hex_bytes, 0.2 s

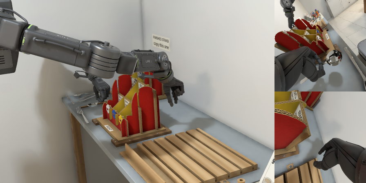R 112 489 1352, 13 98 -14, 51 6 86, 14, tips 13 21 105, 13 58 105, 5 36 62, -8 34 56, -18 33 50. L -205 570 1631, 0 100 -7, -64 5 76, 0, tips 14 -32 90, 16 -44 91, 5 -37 57, -8 -35 50, -18 -33 45. Base. Camera 612, -2 31 95, 100 6 0

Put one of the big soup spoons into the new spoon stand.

800800800800800800D3F8008008008008008008008008008008008008008008007DE83175284B90C688FE5800800800800800800800800800800800800800800800800800800
